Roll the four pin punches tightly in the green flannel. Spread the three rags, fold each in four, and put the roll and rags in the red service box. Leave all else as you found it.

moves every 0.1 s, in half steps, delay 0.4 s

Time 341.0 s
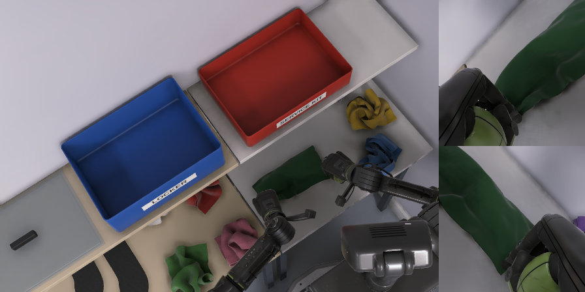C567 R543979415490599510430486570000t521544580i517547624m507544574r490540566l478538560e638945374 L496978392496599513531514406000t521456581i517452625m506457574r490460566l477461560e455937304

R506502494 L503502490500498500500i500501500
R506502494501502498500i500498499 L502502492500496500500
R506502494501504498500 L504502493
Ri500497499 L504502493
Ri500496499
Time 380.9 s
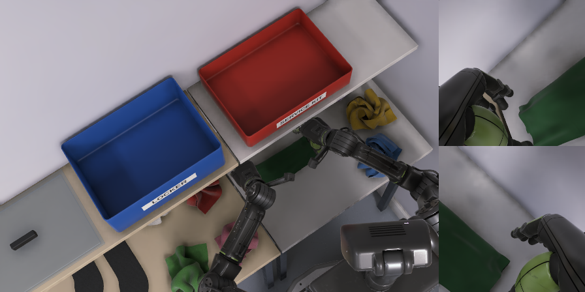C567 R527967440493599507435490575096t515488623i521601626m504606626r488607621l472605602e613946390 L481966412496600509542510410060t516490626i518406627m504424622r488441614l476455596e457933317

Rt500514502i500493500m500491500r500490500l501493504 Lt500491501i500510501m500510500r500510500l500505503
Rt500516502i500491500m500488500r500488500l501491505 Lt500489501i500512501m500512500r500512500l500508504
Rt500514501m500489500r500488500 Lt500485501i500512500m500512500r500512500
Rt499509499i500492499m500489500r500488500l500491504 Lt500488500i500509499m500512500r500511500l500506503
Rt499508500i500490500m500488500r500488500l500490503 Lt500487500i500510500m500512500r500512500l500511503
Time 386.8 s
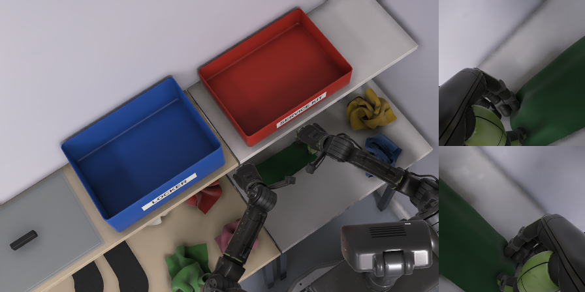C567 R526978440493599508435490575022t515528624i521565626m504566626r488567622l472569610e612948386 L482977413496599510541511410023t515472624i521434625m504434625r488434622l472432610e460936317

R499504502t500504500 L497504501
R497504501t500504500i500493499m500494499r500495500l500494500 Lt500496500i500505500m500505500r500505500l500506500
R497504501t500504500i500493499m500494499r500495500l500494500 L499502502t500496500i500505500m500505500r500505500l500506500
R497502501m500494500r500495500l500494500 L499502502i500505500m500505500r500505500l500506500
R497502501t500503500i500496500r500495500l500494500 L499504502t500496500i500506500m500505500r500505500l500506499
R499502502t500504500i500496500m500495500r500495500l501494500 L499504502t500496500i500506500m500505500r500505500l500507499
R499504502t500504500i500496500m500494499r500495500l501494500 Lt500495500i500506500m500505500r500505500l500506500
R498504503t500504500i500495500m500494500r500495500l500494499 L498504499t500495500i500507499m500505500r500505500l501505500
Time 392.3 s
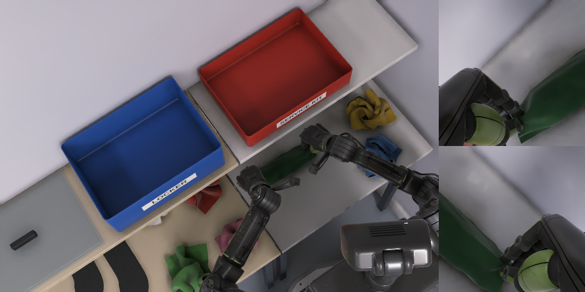C567 R528971436494600507434491575000t515538625i522552626m502550626r488546622l472549609e614947386 L485970408497600508542509409000t516460625i522447626m504452625r488453622l473451609e458935315

R508508486503500502500 L508508486503500502500
R508510486503500502500 L508510486503500502500
R507510488 L507508488
R506508490502500501500 L505508487502500501500
R505506491 L504506489502500501500
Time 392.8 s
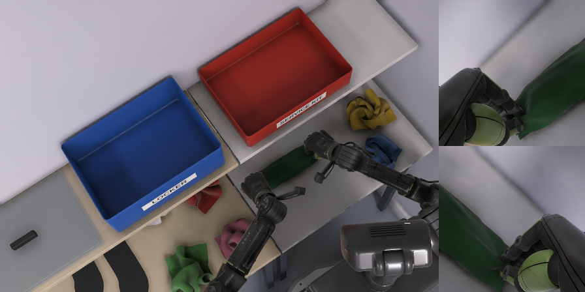C567 R530974432490599511435485574000t515538625i522552626m502550626r488546622l472549609e620949381 L488973405494599513541514410000t516460625i522447626m504452625r488453622l473451609e459938311

R504502493
hold
hold
hold
R502500497t503529487i497483493m502492496r500502500l500502501 L502500497t503471486i497518492m501506496r499498500l499498500
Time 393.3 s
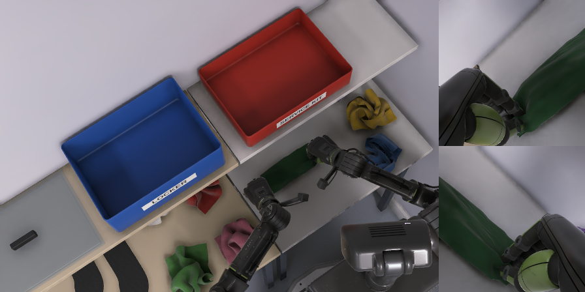C567 R532977430489599513435483574000t515539625i522552626m502550626r488546622l472549609e622950378 L489976402493599515541517410000t516460625i522447626m504452625r488453622l473451609e460939308

R505500496t501513494i498496497m501502498r499508500l499507501 L503500495t501487494i498505497m501496499r499492500l500494500
R506500494502500501500t499495499i498511500m501512499r499520502l499516501 L504500493t500506499i499491499m500487500r500484500l499485501
R504500493t498487500i496512499m501515499r500514500l500519500 L502500492t499513500i499485500m500483501r500483500l500485501
R504498493t499483501i498514499m501515500r501508499l501513500 L502498492t500516501i499487499m500483501l500489500
R503498495t500489501i499509499m501508500r501505499l501507499 L502498492t500511501m500491501r500494500l501493499
R503500495t500496500i499504500m500503500 L502500492t500504500i500499499m500498500l501495499
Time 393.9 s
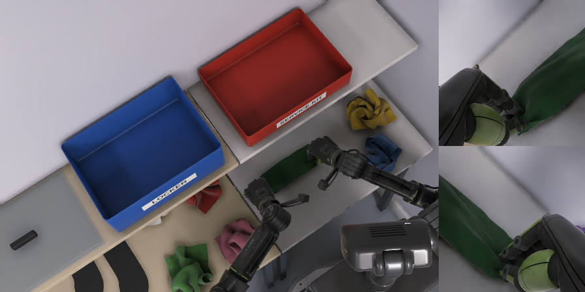C567 R532977429489599513435483574000t517540624i526551626m503550626r488547622l472550609e623950377 L490976402493599515541517410000t516460625i522447626m504452625r487452622l472451609e460940308

R503498495m500499500
Rt500501500i500499500 L502500497l500498500
R501498498t500502500m500501500r500497500l500496500
Rt501507499i500498499m500499500
R501498498t501512497i500495499
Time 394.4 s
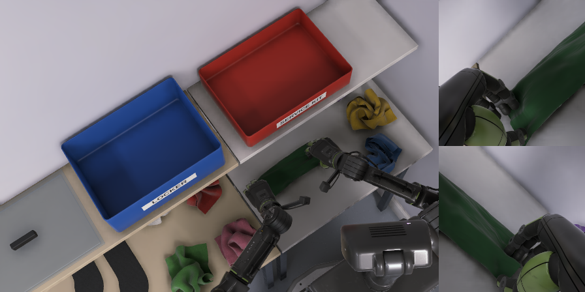C567 R533977428489598514435482574027t515526624i521568625m504568625r488565622l472569609e624950376 L490976400493599515541517410026t515473624i520432625m504432625r487434622l472433609e460940306

Rt501513497i500494499m500497499
Rr500499500l500499500 Lt499502501
R501496498t500501500i500499500m500499500r500498500l500498500 L499496497
R501492498t499496502r500497500l500497500 L499492497502500501500
R501486498t499494502i500502501 L499486497t500502500
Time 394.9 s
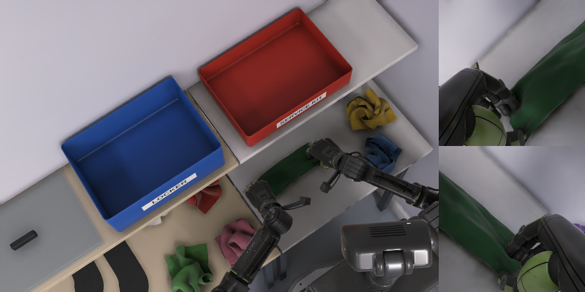C567 R534978428489598514435482574019t516532623i521566624m504567625r488564622l472566609e625950376 L491976399493599515541517410024t515472624i521433625m504433625r487433622l473431609e460940306

R501478498498500499500 L499480497t500501500
R502476497498496499500t500492502i500503501m500501501r500501500l500501500 L499476497500504500500t500499500e487488507
R504476497499492497500t500492501i500503500m500502500r500507500l501507500 L498478495497510501500
R504480497497488496500i500503500m500502500 L499480493496512500500
R502488497m500501500
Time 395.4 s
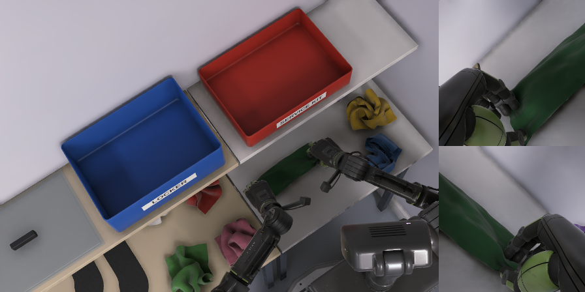C567 R534976428489598514435482574013t515536623i521562624m504565625r488561622l472563609e625950376 L491975399493598516541517410026t515474625i521433625m504433625r487433622l473431609e460940306

R501494498 L501494498500502500500
L501498498
hold
R504496497500494500500 L498496495498506499500
R506492497498488499500 L496492491498512499500
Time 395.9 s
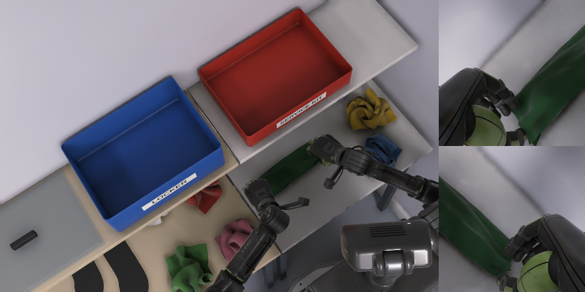C567 R535971427490599511430485570025t515527624i521567625m504567625r488567622l473569609e626947380 L490970398494599514535515408025t515473625i521433625m504433625r487433622l473431609e456937307

R508486498499482497500 L492486489498522499500
R513482498499478497500 L490482485497528498500
R514482499497474496500 L488480484497530498500
R513482498497474496500 L489482482496532500500
R513482498497474496500 L489482482496532500500
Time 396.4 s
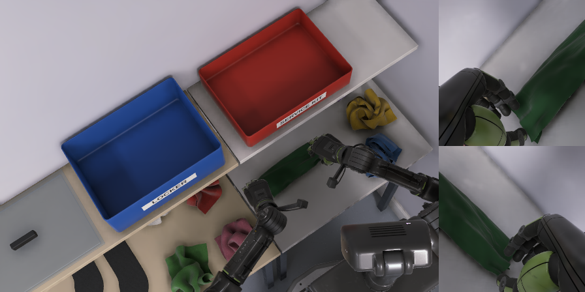C567 R536970427490599510426486566025t515527624i521567625m504567625r488568622l473570609e628946382 L490970397495599514529514405025t515473625i521433625m504433625r487433622l473431609e455936306

R514482499497474498500 L491484483497532498500
R513486498497478498500 L493486487497526498500
R508490498498484499500 L494488490497518498500
R504494497 L497492494498510499500
R503496499500498500500
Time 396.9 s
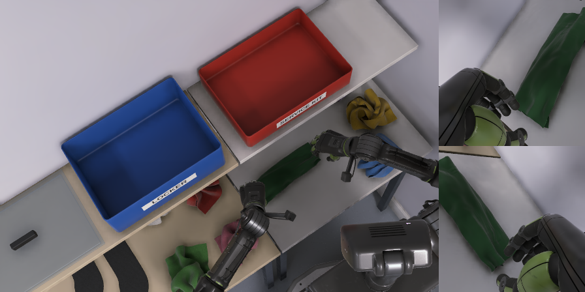C567 R539966427491599506413489548025t515527624i521567625m504567625r488568622l473570609e634938389 L487965394499599511503511401025t515473625i521433625m504433625r487433622l473431609e445927300

hold
hold
hold
R499498497e486520488
Re473540471
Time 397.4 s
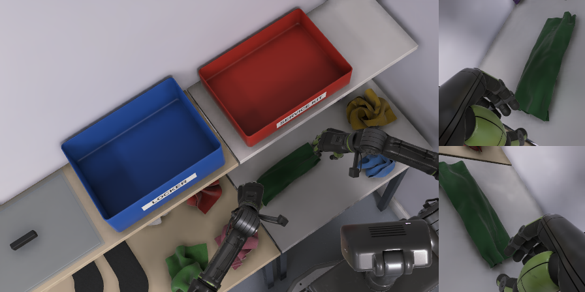C567 R541964427492600503408491537025t515527624i521567625m504567625r488568622l473570609e637933393 L486963391501600509488509401025t515473625i521433625m504433625r487433622l473431609e442922298

Re466546463
Re460546461
R501500498501500498500e455544461
Re458538465
hold
hold
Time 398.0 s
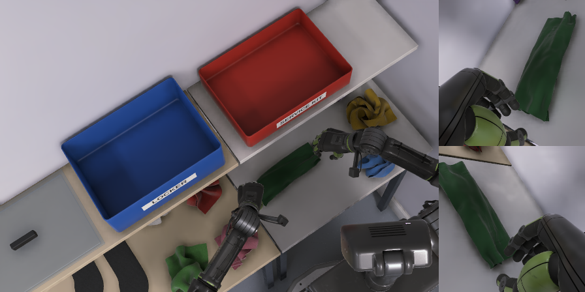C567 R541964427491600503408491537025t515527624i521567625m504567625r488568622l473570609e633940387 L486963392501600509488509401025t515473625i521433625m504433625r487433622l473431609e442922298

L501498498
hold
hold
Lt501500500i500499501
Lt518494499i501485502m500494502r500498500
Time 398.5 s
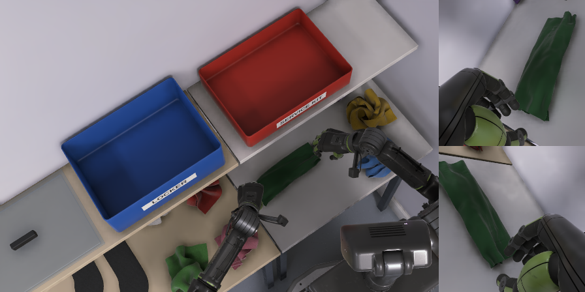C567 R541965427492600504408491537025t515527624i521567625m504567625r488568622l473570609e625947381 L486963392501600509488509401025t515473625i521433625m504433625r487433622l473431609e442922298

Lt542474490i503463497m500470505r499485502l498495500
Lt550455475i505440483m500439495r498463500l495484499
Lt533442460i505441473m501429480r496438486l490464490
Lt503445457i503466480m501450479r497442478l490456480
Lt489464472i501487489m501472480r498464480l493465479
Lt494486486m500490491l498483487
Lt496500501i496507507m500505503r500500499l499494494
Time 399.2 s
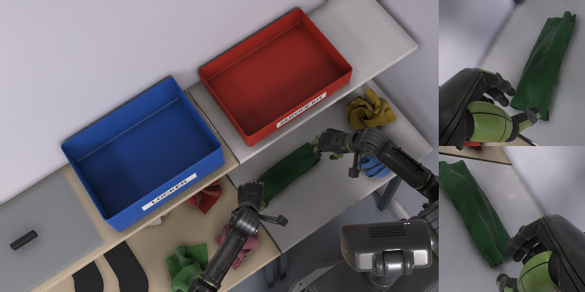C567 R541965427492600504408491537025t515527624i521567625m504567625r488568622l473570609e625947381 L486963391501600509488509401034t544460622i523408626m504415630r487425623l471428609e442922298

Lt497515510i491538523m499546521r501523514l501509507
Lt487528514i490571525m500591504r504574511l506546516
Lt476540508i495574514m502593465r506594475l514576495
Lt468541497i500554501m502559453r506571449l515568468
Li502527496r503528457l518534460
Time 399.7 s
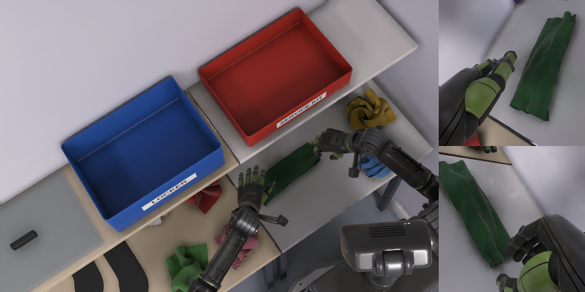C567 R541965427492600504408491537025t515527624i521567625m504567625r488568622l473570609e625947381 L486963391501600509488509401028t561399575i526362602m504349605r483360603l461380588e442922298

Lt486516496i500510498r501504483
Lt493507497m501501494r500500494l501501491
Ri500501500 Lt497502498l501500495
Rt517507500i501515501m500506502r500501500 Lt498502499i500503499l500500496
Rt541526491i502540497m500530505r499515502l498505500 Lt499501498m500500499l500500498
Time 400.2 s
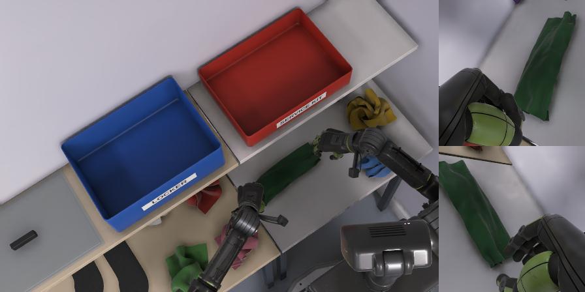C567 R541965427492600504408491537025t515527624i521567625m504567625r488568622l473570609e625947381 L486963391501600509488509401000t532443586i517445627m506455583r490459578l476459577e442922298

Rt550545475i504558485m500561495r497536500l494516499 Lr500500499
Rt534557460i505559472m500571480r496562486l490535490
Rt503555457i503533480m501549479r496557478l490541482
Ri501515488m501528480l493533482
Rt494515487l498517488
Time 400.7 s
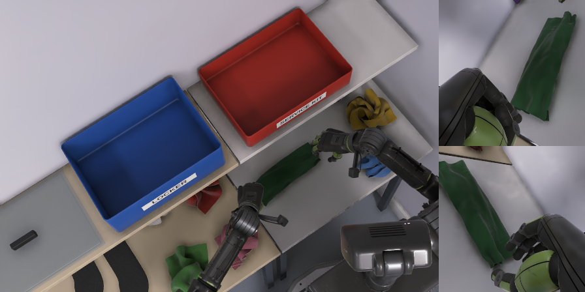C567 R541965427492600504408491537031t533534624i522583626m504576628r488571623l473570609e625947381 L486963391501600509488509401000t522456582i517453624m507457575r490460567l478461560e442922298

Rt496500501i496489510m500496503r500501499
Rt496485510i491458525m499455521r501478513l501492506
Rt486471513i492425525m500409505r504427512l505457515
Rt475459507i495427513m502406467r507406476l514426494
Rt469457497i500448500m502440449r506428450l515433467
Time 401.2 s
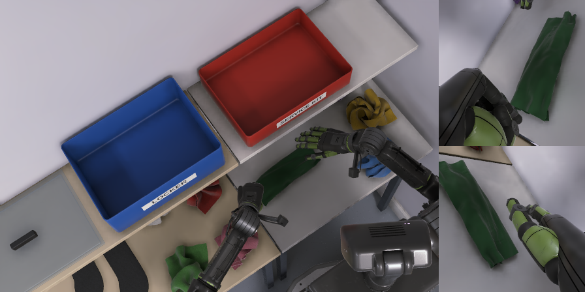C567 R541965427492600504408491537028t560601575i526639602m505650605r483639603l461618591e625947381 L486963391501600509488509401000t521456580i517453624m506457574r490460566l478461560e442922298

Rt477470494i500477496r504471452l518466456
Rt486483494i500492498l508494475
Rt494497495i500496499l501499492
R497498496t498498498i500498499l501500497 L503500499
R484504491501500503500t498499499i500498499l500500497e484510491 L514506508503500499500
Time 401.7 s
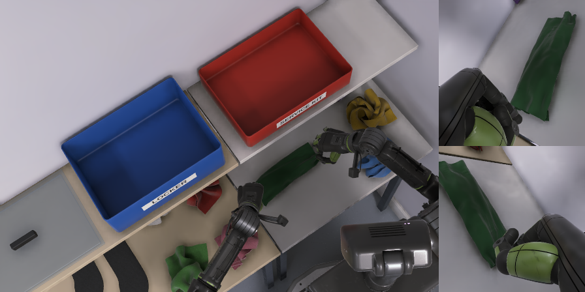C567 R541965427492600504408491537000t536562587i517557627m506546588r489544589l471545588e625947381 L486963391501600509488509401000t521456580i517453624m506457574r490460566l478461560e442922298

R468512484502502505500 L525514516505498498500
R449520476503504506500i500499500 L535522524509496500500
R439524473502504508500i500498500 L539526529509496500500e528530525
R446526474502502508500i500499500 L535526524507498499500
R459524479503502506500i500501500 L526522519507498499500
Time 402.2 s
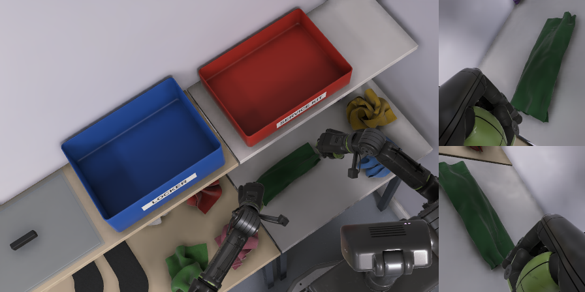C567 R539965426491600504408490537000t522545581i517548624m506544575r490540566l478539560e624948380 L487964392501600509488510401000t521456580i517453624m506457574r490460566l478461560e442923299

R472518484503502504500i500501500 L517518510
R483516490 L510516503
R490516494 L505514503
R495514497 L503514502
R497514496i500502501 L503512499
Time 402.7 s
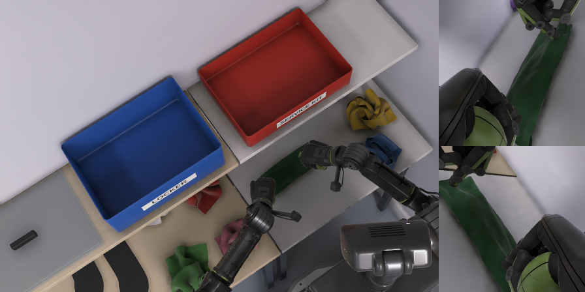C567 R526971421485599506409484539000t521545580i517547624m506544575r490540566l478539559e615954373 L495970399501599516490516402000t521456580i517453624m506457574r490460566l478461560e449931304

R497514496 L503512499
R497510496 L503510499
R499506497 L503506499
hold
R501500498
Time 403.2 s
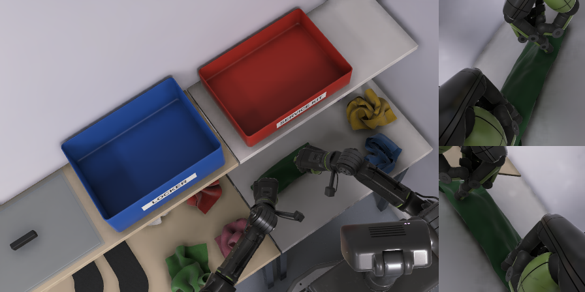C567 R522977419485599507410483540000t521544580i518546624m506544575r490540566l478539559e613955371 L498975401502599517491517402000t521456580i517453624m506457574r490460566l478461560e452933305

hold
hold
hold
R501500498i499500500 L501500498
R501502498 L501502498
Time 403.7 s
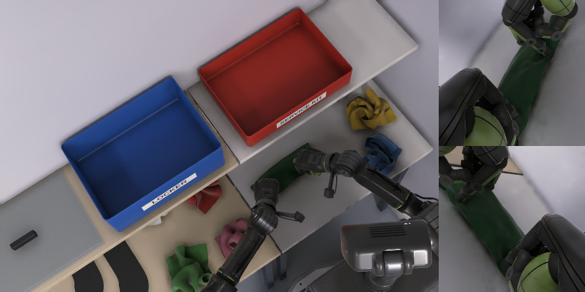C567 R522979419484599507410483540000t521544580i518548625m506544575r490540566l478539559e613955370 L498977401502599517491517402000t521456580i517453624m506457574r490460566l478461560e452934305

R501502498 L501504498
R503504499
L499502497i500498501
hold
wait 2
R506502494 L504502493
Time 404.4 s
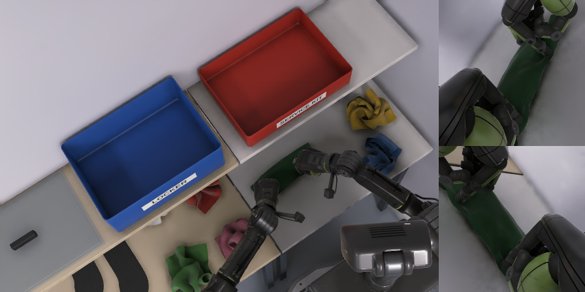C567 R522979419484599507410483540000t521544580i517548624m506544575r490540566l478539559e614955370 L498978401502599517491517402000t521456580i517453624m506457574r490460566l478461560e453934305

R509502489 L507502488
R511502485 L508502486i499499500
R511502485 L508502486
R511502485 L508502486i500501500
R511502485 L509502484i500502499
R511502485i500498499 L509502484i500503499
R511502485 L508502486i500503499
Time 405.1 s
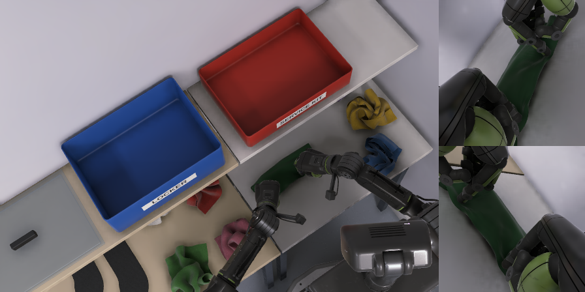C567 R522979417484598507410483540000t521544580i517549625m506544575r490540566l478539559e615955369 L499978399502598517491517402000t521456580i517451625m506457574r490460566l478461560e453935303

R511502485i501497499 L508502486i500503499
R511502485 L508502486
R511502485i501495499 L508502486i500503499
R510502487 L506502485
R506502490 L504502489500498500500
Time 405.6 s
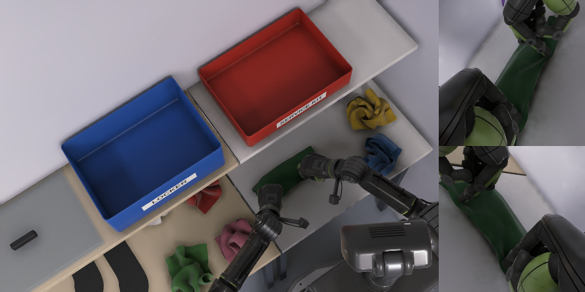C567 R525979414484598507410483540000t521544580i517550625m506544575r490540566l478539559e618955366 L501978396502598517491517402000t521456580i517451625m506457574r490460566l478461560e453936301

R503500495 L503502495
L501502498500500500500i500502499
L501502498
hold
Ri499500500 Li500502499
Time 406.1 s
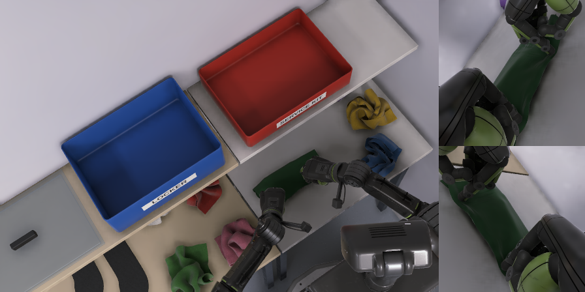C567 R527979411484599507410483540000t521544580i518546624m506544575r490540566l478539559e620955364 L502978393502598517491517402000t521456580i517452625m506457574r490460566l478461560e453937299

R502500497 L503500495
R507502492500502500500 L506502490i500503499
R509502489i499501500 L509502484i500503498
R510502487 L510500483i501504498
R511502485 L509502484i501504498
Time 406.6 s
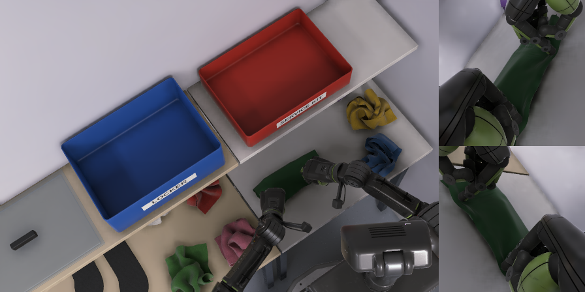C567 R527979410484599507410483540000t521544580i517546624m506544575r490540566l478539559e620955364 L503978393502598518491518402000t521456580i517453624m506457574r490460566l478461560e454937299

R510500487 L508502486499502502500i501504499
R508500491i499502501 L505500487i501505498
Li501505498
Ri499502501 Li500505498
hold
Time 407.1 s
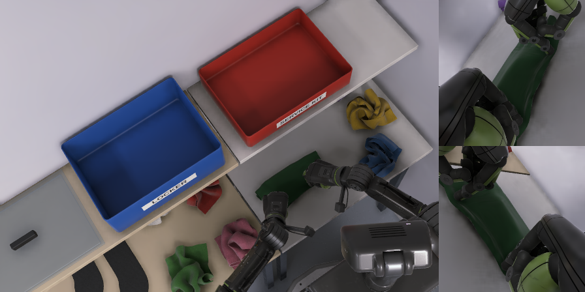C567 R529979407484599507410483541000t521544580i517546624m506544575r490540566l478539559e622955361 L505978390502598518491518402000t521456580i518456622m506457574r490460566l478461560e454938297

hold
hold
R501496498 L500496500
R504488500 L498488499
R514476508501496498500 L494476494498502499500i500501499
R526466515500490496500i500501500 L487468490496504500500i499496502
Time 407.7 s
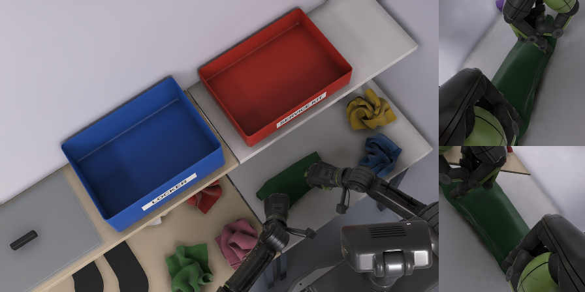C567 R530979407484599507410483541000t521544580i517548624m506544575r490540566l478539559e623955360 L505978389501599517491517402000t521456580i519460622m506457574r490460566l478461560e454938297

R540462522498488492500 L478462486494508499500i499493503
R550460526496486491500 L473460483493512501500i499492503
R546466524497488494500i500502501 L474464481490514501500i499497501
R533474519498492495500i500502501 L478472483491512500500
R517486510 L488482489496506500500
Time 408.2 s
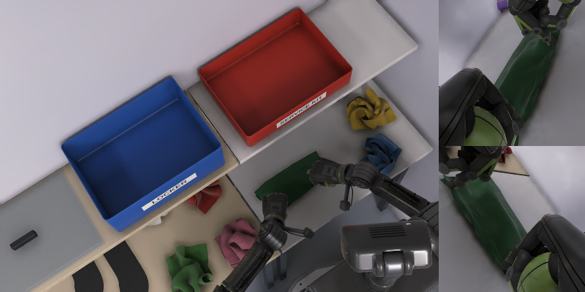C567 R533975408486599506409485538000t521544580i517547624m506544575r490540566l478539559e626953365 L504974388502599515489515402000t521456580i519460621m506457574r490460566l478461560e452935297

R506494501498498499500
L499498497i500498501
hold
hold
Rt500500508i499509502m500500504
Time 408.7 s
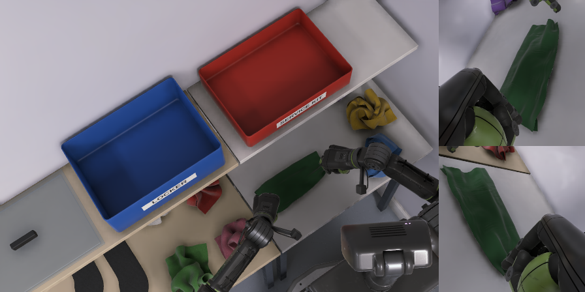C567 R543967414491600503405491530000t521544580i518548625m506544575r490540566l478539559e633947375 L498966383502600508480509402000t521456580i518454624m506457574r490460566l478461560e444926295

Rt498493527i499522504m499503520r500498513l500498506
Rt496469542i499542503m498525542r498512540l500501527
Rt495451535i502547499m498548544r497542553l497525546
Rt496451517i503538496m499557529r496568540l493560538
Rt499471502i503520496m500540510r499556516l493560518
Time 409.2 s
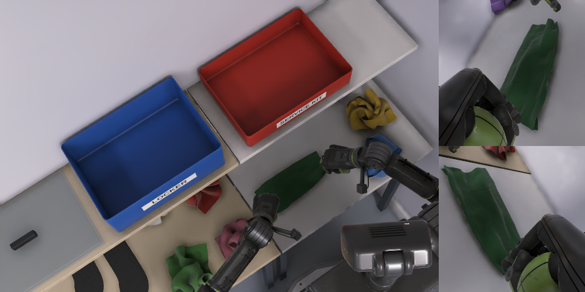C567 R543967414491600503405491529000t521545582i517549625m506544575r490540566l478539559e633947375 L497966383502600508480509402000t521456580i518452625m506457574r490460566l478461560e444926295

Rt500488498i503509498m500520501r501524501l498542497
Rt500495499r501509498l500516494
Rl501507496
Rm500501500
Lt500499501i499498501
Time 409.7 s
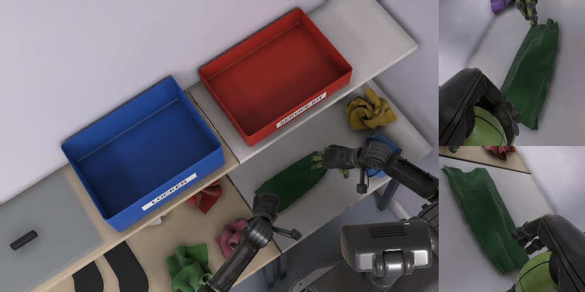C567 R543967414491600503405491529093t515493624i519603625m504599626r487598623l472588609e633947375 L497966383502600508480509402000t521456580i518452625m506457574r490460566l478461560e444926295

Lt499500513i499487503m499500508r500501503
Lt497514535i500472505m498491529r500503519l500502510
Lt495542542i500455502m498464546r498482546l499494534
Lt495553529i503456498m498440540r497448552l496465548
Lt497540510i504471496m499446521r498433535l492437533
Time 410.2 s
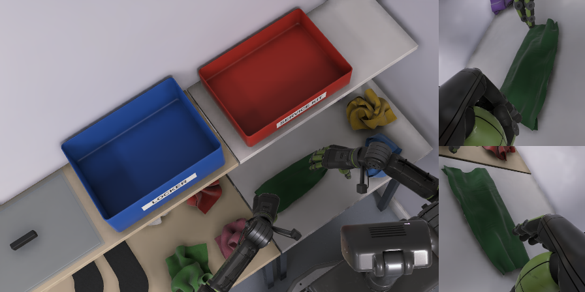C567 R543967414491600503405491529096t515488623i521606624m504606626r488607622l472603603e633947375 L497966383502600508480509402000t521456581i517451625m506457574r490460566l478461560e444926295

Lt499521499i504482496m500472504r499450510l496446511
Lt499508498m500489500l498470496
Lr500492498l501489495
Ll500493497
Rt500502501i500498501m500499500r500499500l500499500 Lt500499501i500501501m500501500r500501500l500497499
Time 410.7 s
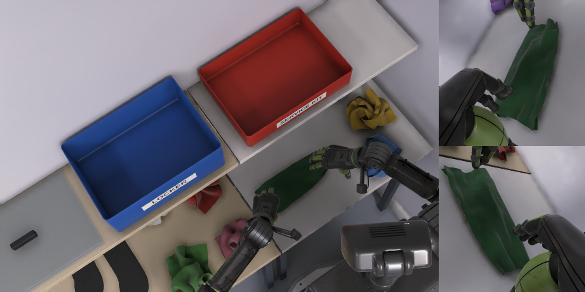C567 R543967414491600503405491529096t515488623i521606624m504606626r488607622l472602603e633947375 L497966383502600508480509402090t516506624i520404627m504399625r487407624l473417610e444926295

R499498497t500517501i500484501m500488499r500488500l500490505 L503500499t500483501i500512501m501512500r500512500l500506503
R497500496501504498500t500516501l500489505 L503500499500496500500t500484501i500512501r500512500l500509504
R496502495501508498500t500512501m500489500r500488500l500488504 L504502500500492500500t500488501i500512500m500511500r500512500
R493502496500510500500t500505500i500490499m500487500r500488500l500489502 L506502501500490500500i500511500m500512500r500512500l500506503
R494504494498510499500t500507499i500488500m500487500r500488500l500487501 L506504501497488501500t500493499i500511500m500512500r500512500l500516502
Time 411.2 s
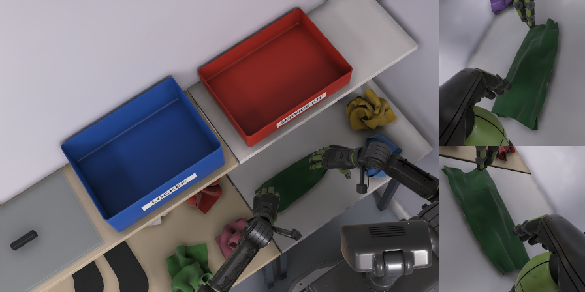C567 R543967414491600503405491529096t515488623i521606624m504606626r488607622l473602604e633947375 L497966383502600508480509402096t515512623i521395625m503394626r487394621l472397603e444926295

R494504494499510497500t500500498i500487500m500488500r500488500l500489500 L506504501497488501500t500500498i500512500m500512500r500512500l500518502
R493504496501512498500t500507499i500487500m500488500r500488500l500490500 L505504503500490500500t500495499i500511500m500512500r500512500
R493504496500512500500t500509499i500488500m500488500r500488500l500490500 L505504503500490500500t500492500i500512500m500512500r500512500l500511500
R494504494498510499500t500510500i500489500m500488500r500488500l500492500 L508504502499488502500t500491500i500512500m500513500r500512500l500505500
R494504494498510499500t500511500i500496500m500490500r500490500l500496500 L508504502499488502500t500490500i500506500m500511500r500505500l500505500
